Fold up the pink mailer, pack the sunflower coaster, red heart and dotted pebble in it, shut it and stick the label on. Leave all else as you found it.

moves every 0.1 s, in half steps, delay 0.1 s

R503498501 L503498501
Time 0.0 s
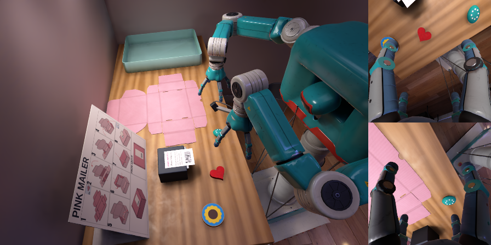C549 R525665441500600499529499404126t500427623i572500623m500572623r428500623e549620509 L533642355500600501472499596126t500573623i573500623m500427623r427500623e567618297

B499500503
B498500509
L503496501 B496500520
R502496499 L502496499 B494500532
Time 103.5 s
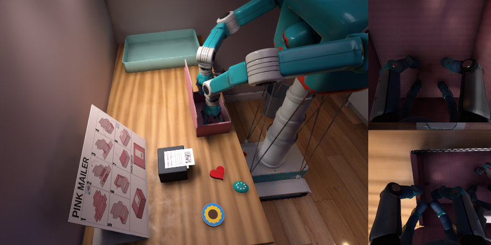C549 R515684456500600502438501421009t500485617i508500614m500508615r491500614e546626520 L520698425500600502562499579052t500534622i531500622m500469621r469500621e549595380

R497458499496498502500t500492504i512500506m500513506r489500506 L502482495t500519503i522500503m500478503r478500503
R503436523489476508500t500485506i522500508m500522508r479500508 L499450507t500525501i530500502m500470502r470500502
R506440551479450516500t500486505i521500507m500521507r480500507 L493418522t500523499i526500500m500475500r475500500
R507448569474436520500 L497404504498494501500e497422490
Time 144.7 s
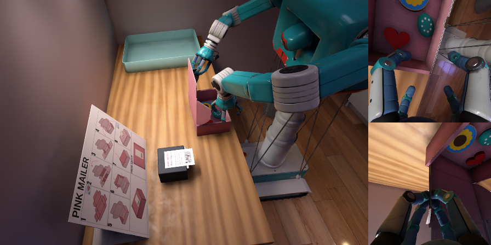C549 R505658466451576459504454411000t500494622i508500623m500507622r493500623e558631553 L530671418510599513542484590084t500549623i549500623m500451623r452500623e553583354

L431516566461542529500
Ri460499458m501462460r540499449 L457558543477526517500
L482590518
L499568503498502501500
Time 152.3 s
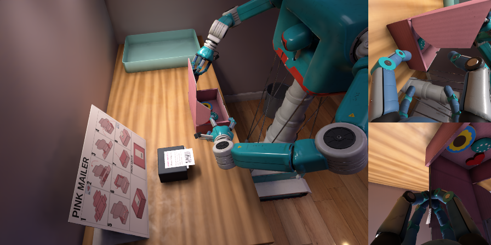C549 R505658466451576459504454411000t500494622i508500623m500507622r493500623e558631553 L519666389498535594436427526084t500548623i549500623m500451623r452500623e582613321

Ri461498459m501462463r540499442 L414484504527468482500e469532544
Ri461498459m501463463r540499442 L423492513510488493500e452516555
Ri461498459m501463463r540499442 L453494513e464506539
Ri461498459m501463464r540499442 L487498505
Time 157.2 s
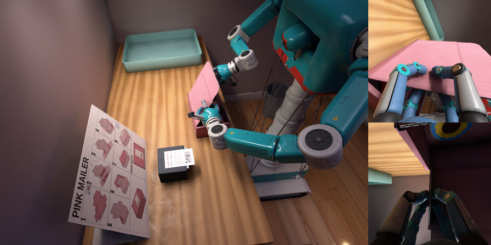C549 R518668457410544495471433432001t500493623i508500623m500508623r493500622e566649532 L513663413484526595475406522009t500514619i515500620m500492620r491500617e580621328

R521540501496496527500t501516490i473496481m502478485r531498471 L528520510493508538500
R515532499497498520500t501516490i473496481m502478485r531498471 L523516509492508529500
R511522499499498512500t501516490i473496481m502478485r531498471 L515510508496506518500
Rt501517489i473496480m502478485r531498471
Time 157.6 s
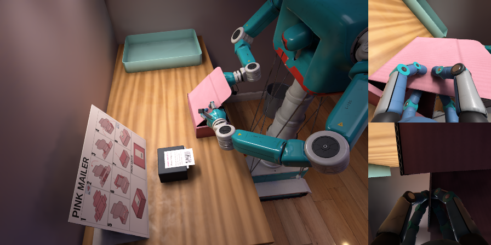C549 R521674457404528493483427434001t500493623i508500624m500508623r493500622e571652533 L517667413481528594498404528008t500514619i515500620m500492620r491500618e584625326

Rt501517489i473496480m502478485r531498471
Rt501516490i473496480m502478485r531498471
Rt501516490i473496480m502478485r531498471
Rt500508495i485498491m501488493r518499487
Rt500501500i499500500m500499500r501500500
Rt500499500i501500500m500501500r499500500
Rt500497500i503500500m500503500r498500500
R501500497t500497499i504500499m500503499r497500499
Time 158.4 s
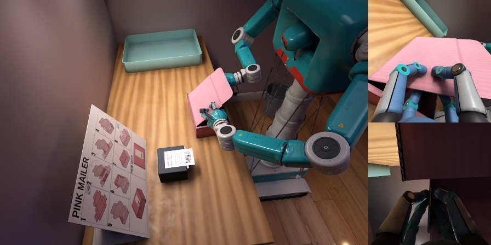C549 R521674457404529493483427433005t500491624i510500624m500509624r490500623e571652533 L517667413481528594498404528008t500514619i515500620m500492620r491500618e584625326

Rt500492499i508500499m500508499r493500499
Rt500482499i517500499m500515500r483500499
Rt500474499i522500500m500522501r472500499
Ri520500501m500521501r469500498 L504500503498500501500
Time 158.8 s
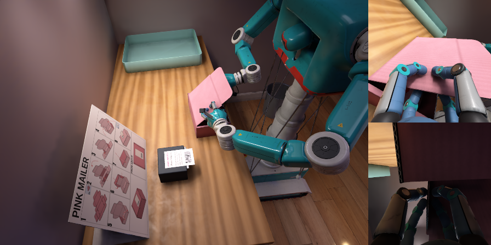C549 R521674457405529493483428433036t500473623i524500623m500523623r475500622e571652533 L517667414482527594498404527008t500514619i515500620m500492620r491500618e584625326

Rt500486499i513500500m500514500r481500499
Rt500496501r496500501
Rt500500501r504500502
R510494502t500502501r506500501
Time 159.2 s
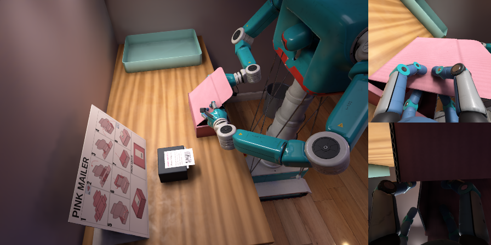C549 R521674457405529493483428433061t500461623i536500623m500536623r458500622e571652533 L517667414481528594498404528008t500514619i515500620m500492620r491500617e584625326

R526490502t500502500
R539488502r502500500
R544486502
R529488521509490491500e495492530
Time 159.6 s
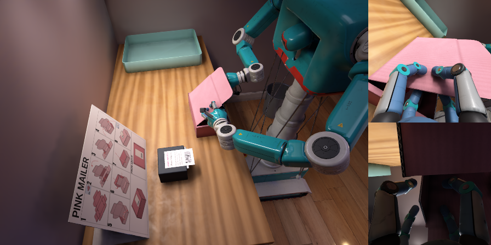C549 R527673457405529493483428433060t500463623i537500623m500536623r463500623e574654533 L517667414481528594498404528008t500514619i515500620m500492620r491500617e584625326

R501492549523476475500e470458577
R481496571532464461500e458426605
R476496576534460457500e459406607
R480486560537460458500e453396583
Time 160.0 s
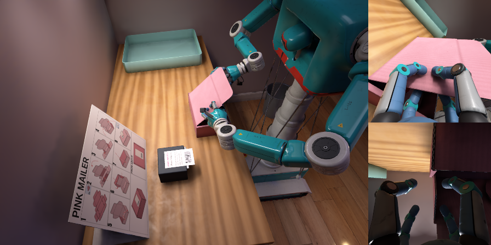C549 R527672468415550481485444419063t500463623i537500623m500539623r463500623e566640553 L517667414481528594498404528009t500514619i515500620m500492620r491500618e584625326

R475470538537462458500e442390548
R473460518536462456500m500488499e437388522
R472454512536462456500m500485498
R474452511536462456500
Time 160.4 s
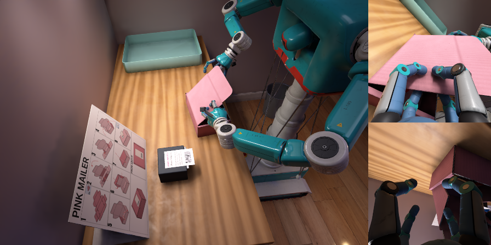C549 R523667475442578477500472404065t500463623i537500623m500541624r463500623e553616559 L517667415481527594498404528009t500514620i515500620m500492620r491500617e584625326

R479454507534460457500m500497500
R479454499533460460500m500502500 L504502498498502501500
R480454488533458465500m500503501 L505506497495504507500
R484450461530452475500 L508510498491506514500
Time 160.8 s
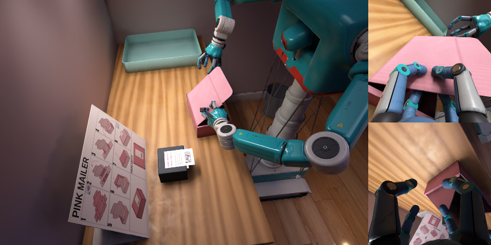C549 R518658476473596488524494403059t500463623i537500623m500535623r463500623e544599552 L517667414482528594499404528009t500514620i515500620m500492620r491500617e584625326

R487444428522448491500 L511514499489508517500
R498454406516450501500 L512514498487508518500
R518474396513458502500 L511514499489506517500
R533492395508468503500 L506510499493504513500
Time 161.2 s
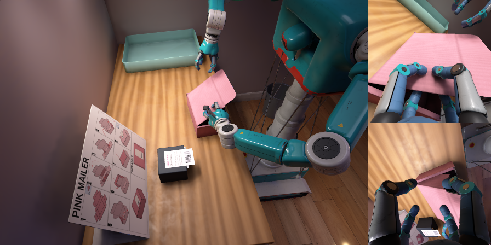C549 R517649460482598496558507419060t500463623i537500623m500537623r463500623e537592531 L519670414482533593513407535009t500514620i515500620m500492620r491500618e585625326

R539498394506472503500 L504506498
R541500393506474503500 L502502499496502502500
R541500393508474503500
R533498417505480502500 Li481500488m500521484
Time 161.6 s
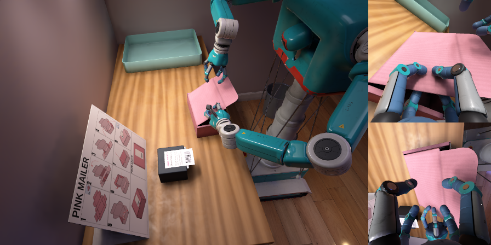C549 R525649437481598497573512433060t500463623i537500623m500537623r463500623e537592508 L520671415482533593517408536009t500514620i515500620m500492621r491500618e585626326

R518498461501490502500
hold
hold
hold
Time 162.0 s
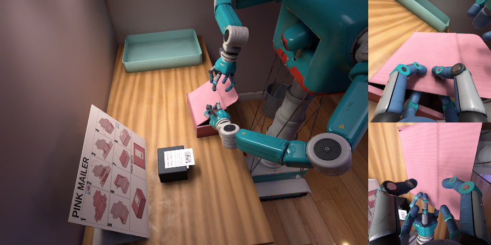C549 R528649429480598498578514439060t500463623i537500623m500537623r463500623e537592503 L520671414482533592517408536009t500514619i515500620m500492621r491500618e585626326

R504504503500498500500
R508510507499494503500
R511514508500492504500
R513516507500494504500
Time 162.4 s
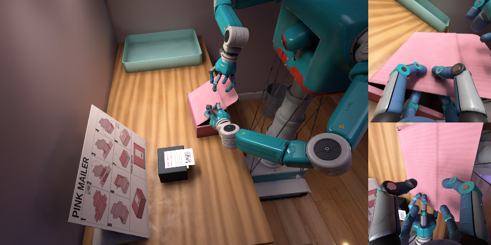C549 R529651430479598497579515441060t500463623i537500623m500537623r463500623e537593504 L520671414482533593517408536009t500514619i515500620m500492621r491500618e585626326

R516520505500496504500
R521524505499498507500
R522526504498500513500
R520530503496500518500
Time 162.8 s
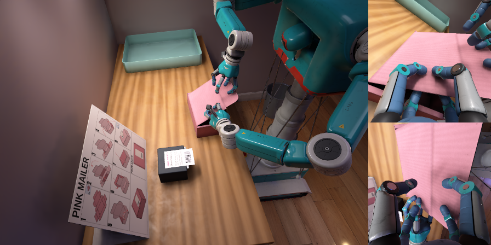C549 R533655431475597496580518443059t500463623i537500623m500536623r463500623e537596505 L520671414482533592517409537009t500514619i515500620m500492621r491500618e585626326

R513534502498500522500
R505538502499500523500 L499494498m500522483
R496540502497500524500 Lt500493496
R488540502497500524500i501500501m500503501
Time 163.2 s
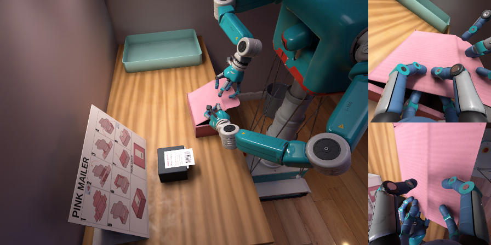C549 R535662431460592492577528442058t500463623i536500623m500535622r463500623e538599504 L520672414481534592518409537007t500512619i516500620m500492621r490500618e585626326

R478534500498500522500m500503501 Li480500489
R472526499499500521500m500503502e503508489
R472518499498502514500m500504502
R479510499i502500501
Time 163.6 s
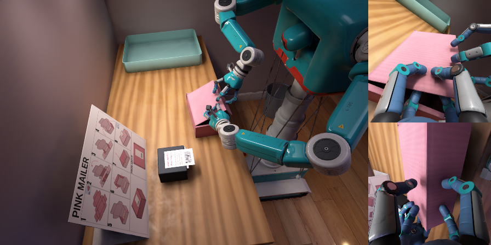C549 R531668430448585490572537442060t500463623i536500623m500537623r463500623e539602502 L520671414481534592518409537007t500512619i516500620m500492621r490500618e585626326

R487508500 L506498503497502499500r515500490
R496508500500500504500 L508502503495504503500
R500510500m500499500 L511506503491506509500i480499489m499522483r515499490
R503512501499500507500i499500500 L512508505489506513500
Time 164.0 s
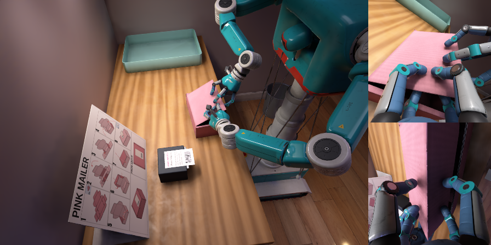C549 R530670430447584490571538441063t500463623i538500624m500540624r463500623e539603502 L520672414481535592520410538008t500513619i515500620m500492621r490500618e585625326

R504514503499500507500m500498499 L513510504487506514500
R504516503499502507500m500497499 L513512504487506514500
R501514502499502507500i498500500 L511512503489506513500
R498510501m500496499 L511510503489506510500i481499489m499523482r516499489
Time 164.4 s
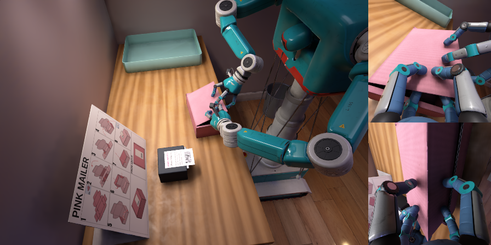C549 R531674431443582490570541441063t500463623i538500624m500540623r463500623e540606501 L521674414479540589532416545009t500513619i515500620m500491621r490500619e585625325

R496502502503500492500i497500499m500495499 L509508504492504506500
R494494501503502480500 L508504503i481499489m499523481r516499488
R493490499504502473500 Li481499489m499523481r516499488
R493490499505500475500m500494499 Li481499489m499523481r516499488
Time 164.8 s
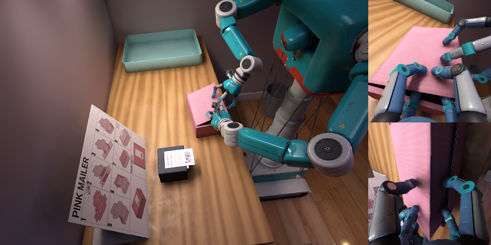C549 R531675431451587491573535442062t500463623i537500623m500539623r463500623e540605502 L521675415478541589534418546009t500513619i515500620m500491621r490500619e585625325

R496494500503500485500i498500500m500494500 Lt500493496i481498489m499523481r517499487
Ri498500500 Li481498489m499523481r517498487
R498496501r501500500 Li481498489m499523481r517498487
Ri500500501 Li481498490m499523481r517498488
